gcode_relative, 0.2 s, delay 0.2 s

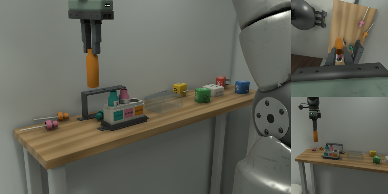R 588 -24 238, 1 0 -100, 96 26 1, 20. Camera -118 373 343, 75 -61 -28, -63 -78 1

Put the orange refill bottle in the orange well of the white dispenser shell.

G91 G1 X-1.8 Y-44.3 Z17.4 A0.0 B0.0 C0.0 S15.9
